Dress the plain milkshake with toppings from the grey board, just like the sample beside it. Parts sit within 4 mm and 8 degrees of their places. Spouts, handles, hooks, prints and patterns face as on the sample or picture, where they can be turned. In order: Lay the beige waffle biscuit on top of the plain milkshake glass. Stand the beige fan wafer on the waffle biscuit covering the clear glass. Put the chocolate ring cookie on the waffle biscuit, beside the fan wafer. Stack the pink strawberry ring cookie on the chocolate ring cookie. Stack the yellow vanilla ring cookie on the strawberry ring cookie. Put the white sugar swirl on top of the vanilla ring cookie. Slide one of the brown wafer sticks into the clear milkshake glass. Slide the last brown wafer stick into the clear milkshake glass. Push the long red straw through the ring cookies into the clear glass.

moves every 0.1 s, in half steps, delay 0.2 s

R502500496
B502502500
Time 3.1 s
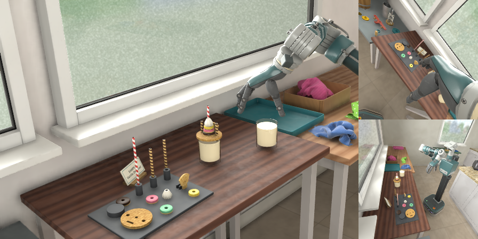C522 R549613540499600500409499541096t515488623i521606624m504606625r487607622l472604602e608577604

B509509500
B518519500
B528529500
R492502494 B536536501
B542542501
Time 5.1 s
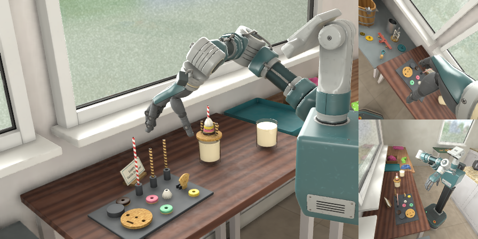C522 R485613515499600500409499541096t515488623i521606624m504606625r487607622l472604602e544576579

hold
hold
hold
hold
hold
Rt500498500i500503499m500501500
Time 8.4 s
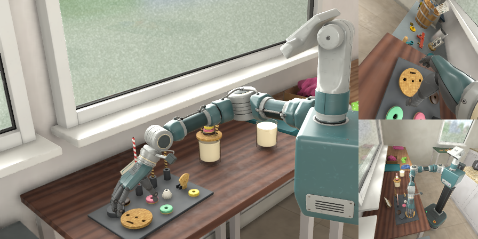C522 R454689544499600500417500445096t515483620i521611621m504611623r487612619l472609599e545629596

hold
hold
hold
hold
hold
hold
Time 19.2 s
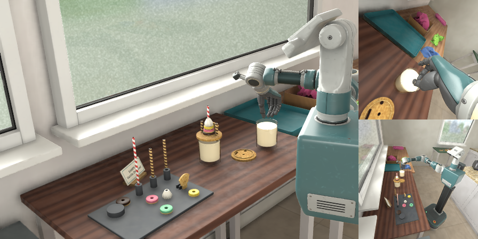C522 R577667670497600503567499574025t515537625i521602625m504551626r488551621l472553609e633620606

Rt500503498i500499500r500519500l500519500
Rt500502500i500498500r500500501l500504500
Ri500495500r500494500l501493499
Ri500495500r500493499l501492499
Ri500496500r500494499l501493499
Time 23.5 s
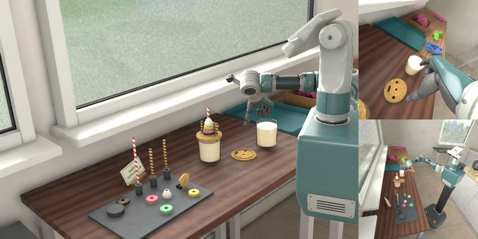C522 R561666649484597519570498571070t516489623i515604624m506544574r490540566l479539560e632620606

R495600497517506519500
R502584509515506516500
R505560512511504512500
R505540509508502509500
R505524506505502506500
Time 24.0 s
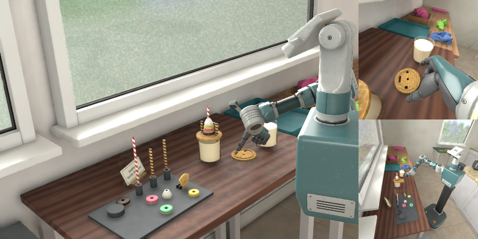C522 R556690645468588536575500566070t516489623i515604624m506544574r490540566l479539560e629622607

R504514502
R503506500501500501500
R501500499
hold
hold
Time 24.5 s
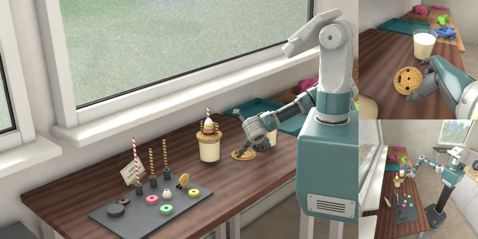C522 R556696647465585540576501566070t516489623i515604624m506544574r490540566l479539560e628623608

hold
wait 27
R500508497
R499518499
R499524499
R499522499
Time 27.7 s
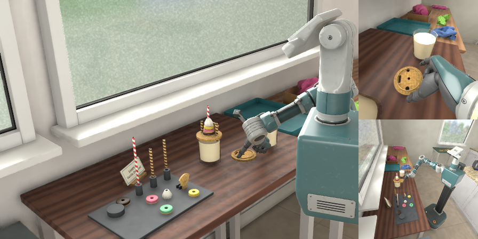C522 R556697647465585540575500566070t516489623i515604624m506544574r490540566l479539560e628623608

R500518497
R501512499
R500506497
hold
hold
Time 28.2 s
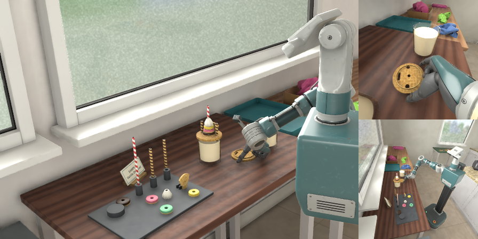C522 R556702647465585540576501566070t516489623i515604624m506544574r490540566l479539560e625624609

Rt499507501i499492501
Rt499510501i499490501
Ri499490501
Rt499507501i500491501
Rt499504501i500494501l500500499
Rm500500498r500501498l500500498
Rm500500497
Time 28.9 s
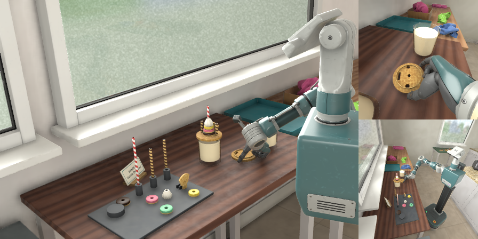C522 R556702647465584540575500566060t516496624i515598624m506544574r490540566l479539560e625624609

Rr500501498l500500498
Rr500500498
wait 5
R501500499
R501498499
hold
R500496497
R502490490499494499500
R505482485497488497500t500504501m500500499
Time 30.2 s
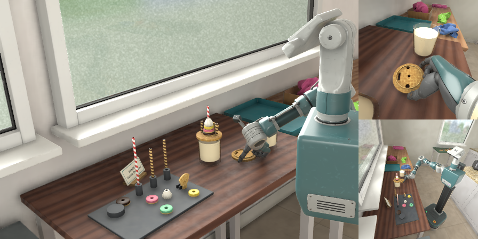C522 R556702647465585540575500566059t515496624i515596625m506544571r490540563l478540557e626624609

R508474482496480496500t501504501
R507472481496476496500
R507472481495472494500
R505474482495470491500
R505478485495470491500e539492481
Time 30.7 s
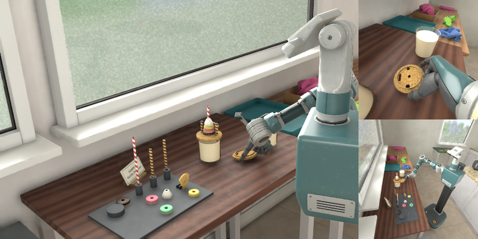C522 R557698644463587533567500574058t515497625i515596625m506544571r490540563l478540557e631621606

R505482488495476494500e531496483
R503488492496484496500e523498487
R502492493497490497500
hold
R500496497
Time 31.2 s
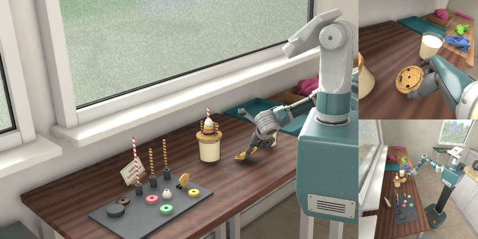C522 R558693641462590521549500587057t516497625i515595625m506544571r490540563l478540557e640619602

hold
hold
hold
R502494496499490496500
R502488490498478491500
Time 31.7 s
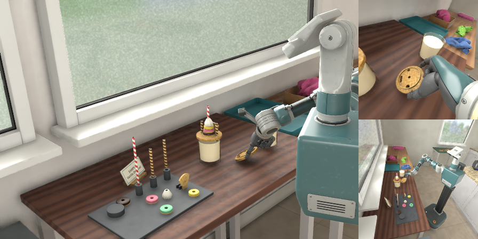C522 R558693640463591520547500588057t516497625i515595625m506544571r490540563l478540557e640619602

R504480486496464487500
R504474483495454483500
R504472483494446478500
R501476483496444477500
R498480486500444476500t499502500i500498501
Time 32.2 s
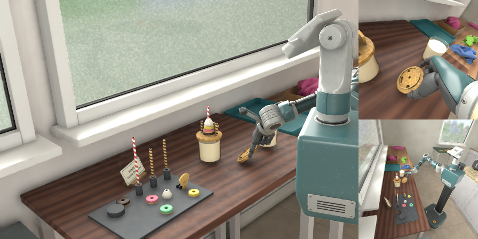C522 R559690638468594510527499596056t516498625i515594625m506544571r490540563l478540557e645617599

R498484489503442476500
R499486490503444476500t499501499i500496500m500500504r500500503l501500502e510492491
R499492493502464485500t500501499i500498499e510500493
R499496496t500502499e501500499
Rt500504500i500496500e501502499
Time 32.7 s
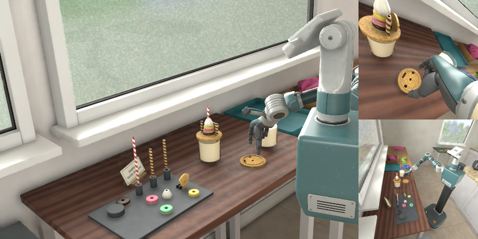C522 R560685634487599498478499598051t515501625i515591626m506544571r490540563l479539558e650613595

R500498497t500505500i500494500
Rt500506500
Ri500495500
R500500497t500505500i500495500
Rt500504500i500495500
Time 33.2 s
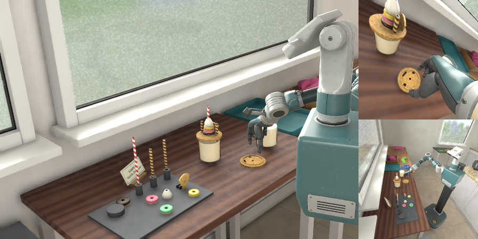C522 R559685634490599498472499596043t515506624i515584625m506544574r490540566l479540559e650614595

Rt500504500i500495500
Rt500504500i500495500
Rt500504500i500495500
Rt500504500i500495500
Rt500504500i500495500
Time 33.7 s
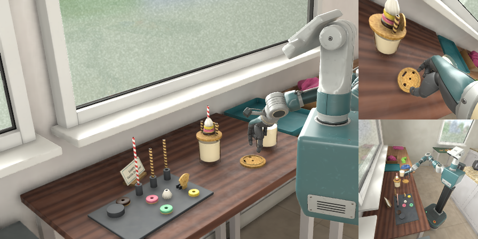C522 R560685634490599498472499596033t515512624i515577625m506544574r490540566l479540559e650614595

Rt500504500i500495500
Rt500504500i500495500
Rt500504500i500495500
Rt500504500i500495500
Rt500504500i500495500
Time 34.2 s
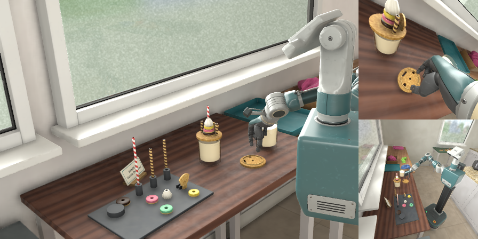C522 R560685634490599498472499596024t515518624i515570625m506544574r490540566l479540559e650614595

Rt500504500i500495500
Rt500505500i500495500
Rt500505500i500494500
Rt500505500i500494500
Rt500505500i501494500
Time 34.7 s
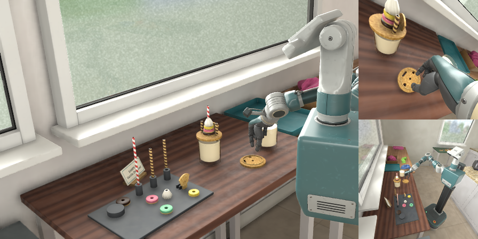C522 R560685634490599498472499596014t515524624i516562626m506544574r490540566l479540559e650614595

Rt500505500i501494500
Rt500505500i501494500
Rt500505500
Rt500505500i500497499
Rt500501500i499506500
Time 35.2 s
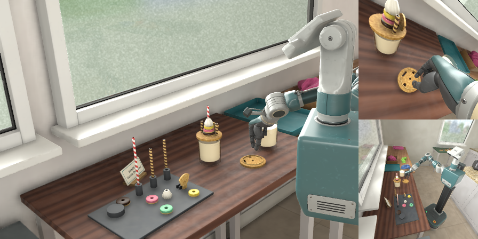C522 R560685634490599498472499596003t515531624i517554626m506544574r490540566l479540559e650614595

Rt499494500i498514500
Rt499487500i498519500
Rt500483500i499519500
Rt500481500i499520500
Rt500482500i500519500
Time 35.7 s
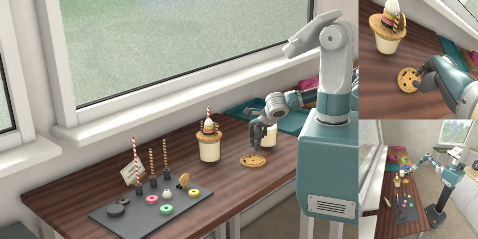C522 R560685634490599498472499596009t515530625i515563625m506544575r490540566l479540559e650614595

Rt500482500i500518500
Rt500483500i500518500
Rt501486500i500513500
Rt501490499i501513498
Rt500491498
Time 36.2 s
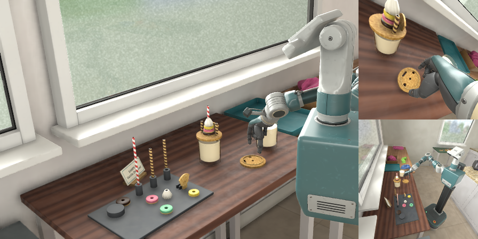C522 R560685634490599498472499596052t515502625i515593626m506544575r490540566l479540559e650614595

R499502499502498496500t500496499i500503499
R495506497506494489500
R489514497511488479500
R483522496515482468500
R480526496519478459500
